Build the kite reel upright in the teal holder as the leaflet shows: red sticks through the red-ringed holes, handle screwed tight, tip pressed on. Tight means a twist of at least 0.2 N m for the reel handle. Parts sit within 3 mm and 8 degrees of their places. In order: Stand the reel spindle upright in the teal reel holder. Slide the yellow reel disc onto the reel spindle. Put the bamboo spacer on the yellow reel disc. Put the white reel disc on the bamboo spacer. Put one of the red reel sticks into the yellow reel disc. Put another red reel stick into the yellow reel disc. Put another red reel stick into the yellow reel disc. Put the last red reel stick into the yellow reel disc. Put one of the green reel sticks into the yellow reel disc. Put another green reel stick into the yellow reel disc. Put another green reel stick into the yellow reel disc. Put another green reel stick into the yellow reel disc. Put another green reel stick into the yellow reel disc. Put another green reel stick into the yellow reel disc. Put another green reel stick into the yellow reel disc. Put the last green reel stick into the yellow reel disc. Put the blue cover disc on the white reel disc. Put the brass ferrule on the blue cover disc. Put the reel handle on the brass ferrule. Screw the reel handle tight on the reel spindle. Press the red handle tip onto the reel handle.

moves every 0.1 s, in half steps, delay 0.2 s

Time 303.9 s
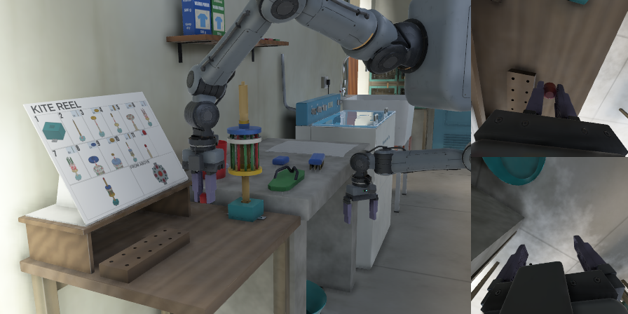C512 R605638627500600500595500531094e682571580 L476579520499600500590501456024e520462482

L527408547e518472494
L527408547e515476500
L527408547e513474506
L526406548e516454517
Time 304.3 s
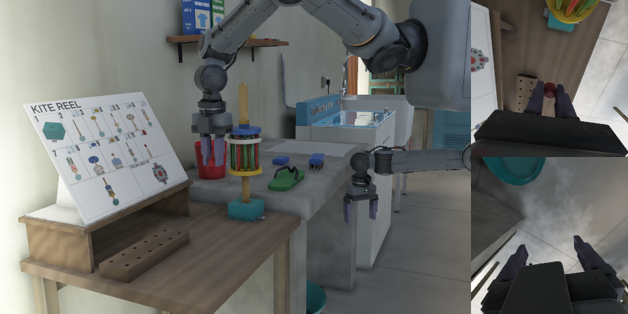C512 R605638627500600500595500531094e682571580 L482558531499600500590501456024e525455480

L526406548e519446524
L525408546e523440529
L527408547e525444530
L526406548
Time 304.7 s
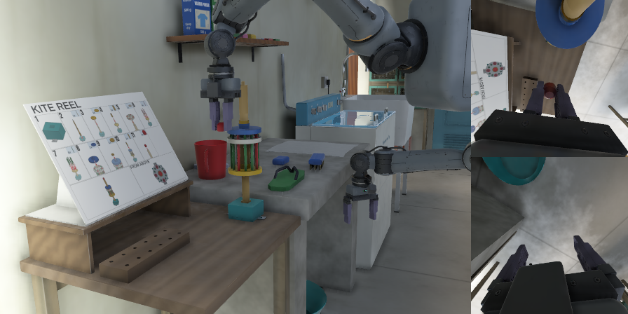C512 R605638627500600500595500531094e682571580 L487540540499600500590500456024e529446483

L526408548
L526412548
L528420551
L535448563
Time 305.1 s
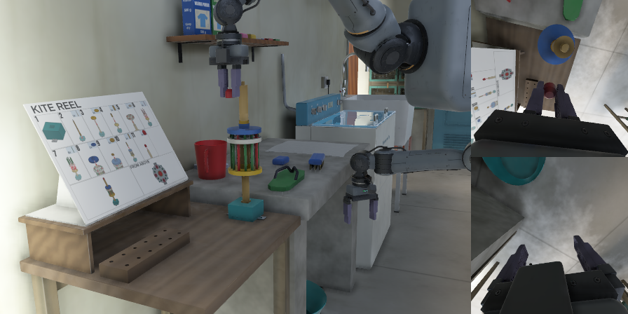C512 R605638627500600500595500531094e682571580 L494516551500600500590500456024e534435489

L537478570
L526506548
L509520519
L501516502
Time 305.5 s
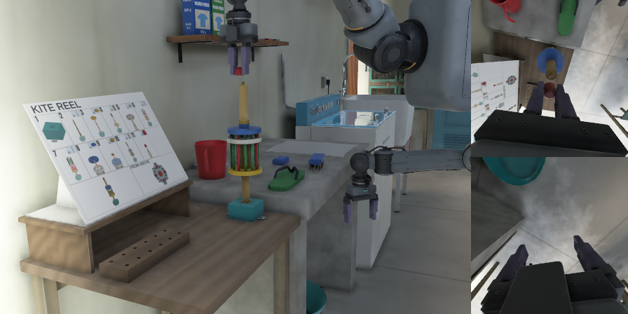C512 R605638627500600500595500531094e682571580 L501504565500600500590500456024e535429498

hold
hold
hold
L499504498
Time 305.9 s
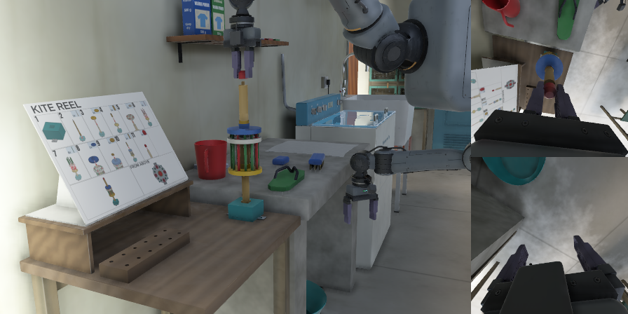C512 R605638627500600500595500531094e682571580 L502507567500600500590500456024e533430499

L499508498
L500512500502500501500
L500512500
L500510500
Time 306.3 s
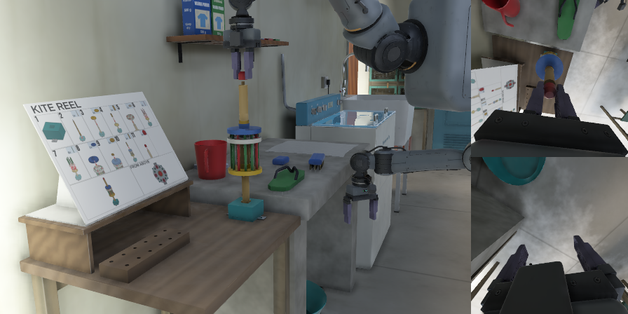C512 R605638627500600500595500531094e682571580 L502508567500600500590500456024e532431498

L500508500
hold
hold
L501508498
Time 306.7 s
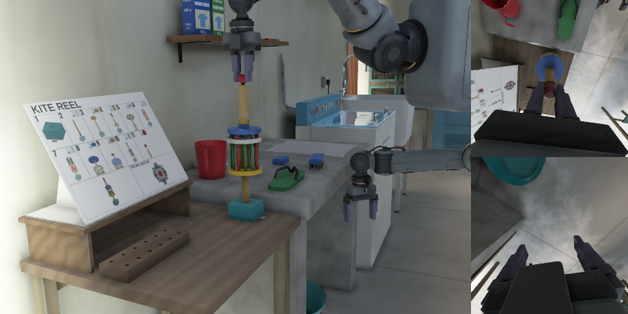C512 R605638627500600500595500531094e682571580 L502510567500600501590501456024e532432497

L501510498
L502512501
L502516501
L502518499
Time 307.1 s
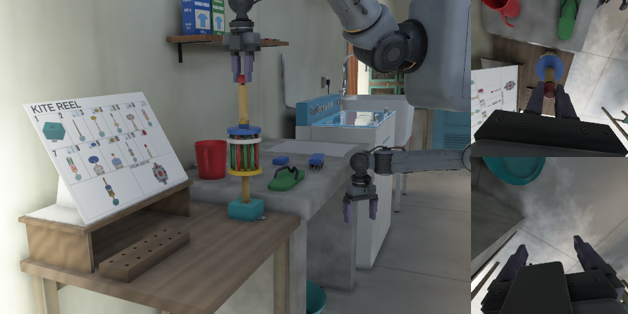C512 R605638627500600500595500531094e682571580 L502510567500600501590501456024e532432497

L503522497
L502522499
L502520499
L503522497
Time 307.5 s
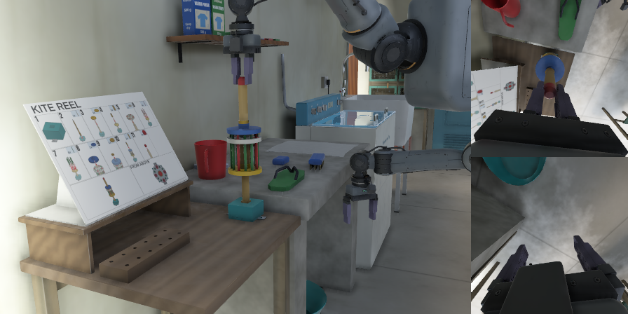C512 R605638627500600500595500531094e682571580 L502511567499600501590501456024e531433497

L503520497
L505514497
L505508497
L503504497
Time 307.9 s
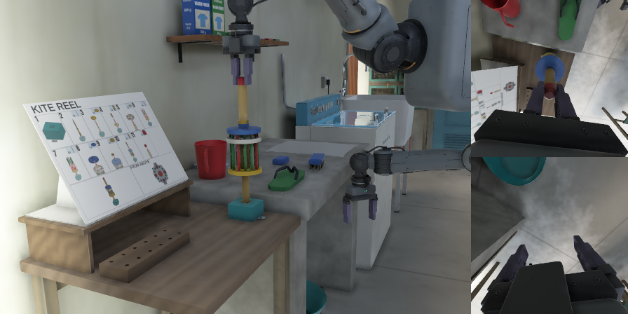C512 R605638627500600500595500531094e682571580 L502512567500600501590501456025e531433497

L502502499
L500500500
hold
hold
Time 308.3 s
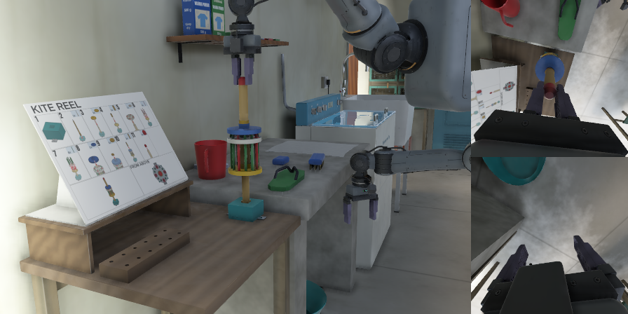C512 R605638627500600500595500531094e682571580 L502512567500600501590501456024e531433497

hold
L501500498498500499515
hold
hold
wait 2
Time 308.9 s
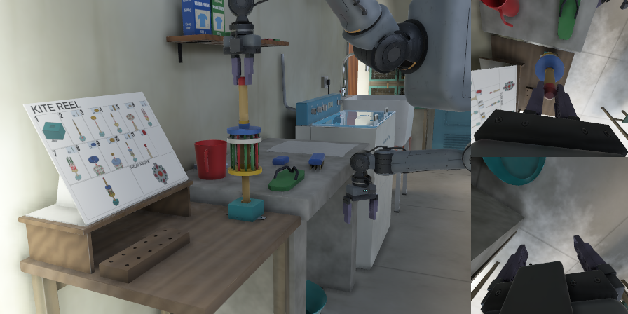C512 R605638627500600500595500531094e682571580 L502512567500600501590500456024e531433498

hold
L500486500
L499462502
L509454519
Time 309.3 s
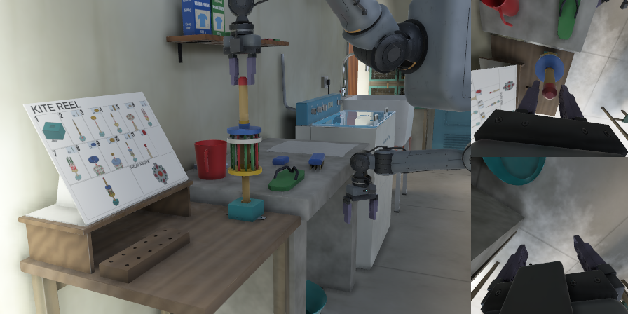C512 R605638627500600500595500531094e682571580 L502512567500600500590500456039e531433498

L525466546500500500503
L537480570500500500510
L543486580
L540492573
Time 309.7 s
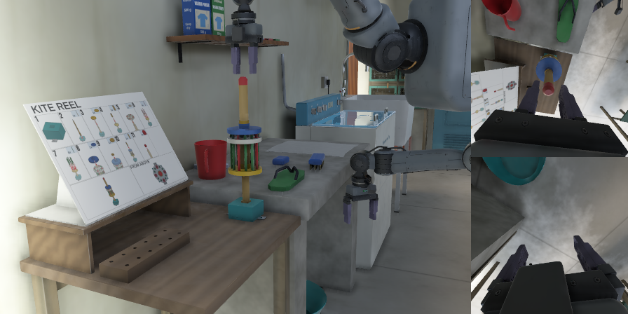C512 R605638626500600500595500531094e682571580 L505504572500600500590500456039e533428502

L530494558
L519496536
L508498515
hold
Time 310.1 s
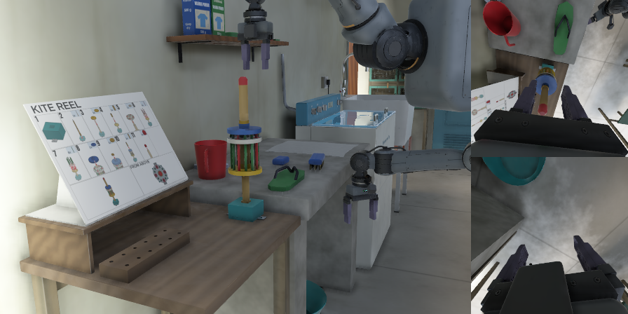C512 R605638627500600500595500531094e682571580 L512502586500600500590500456049e533425514

hold
hold
hold
hold
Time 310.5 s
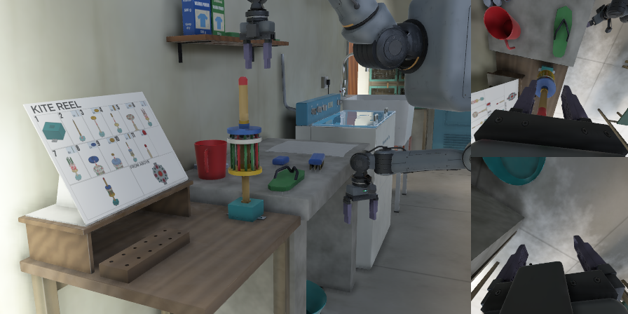C512 R605638627500600500595500531094e682571580 L514501589500600500590500456049e533425515

hold
L498502499
hold
hold
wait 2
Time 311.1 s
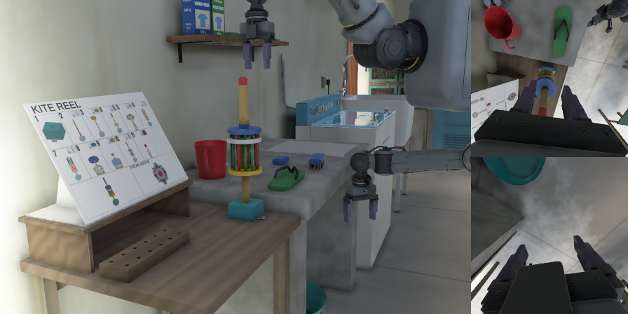C512 R605638627500600500595500531094e682571580 L514501589500600500590500456049e533425515

hold
hold
hold
hold
